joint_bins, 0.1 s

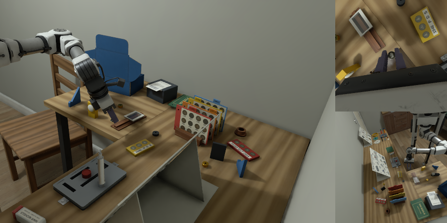R joints -49 89 91 131 116 93 -91, 676 -79 85, 40 11 -91, 17 -98 -4, 20. Torso joints 618. Base. Camera 552 -963 606, 32 82 -48, 95 -31 9

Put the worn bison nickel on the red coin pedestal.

132 127 127 132 125 121 146 0 128 128 128 128
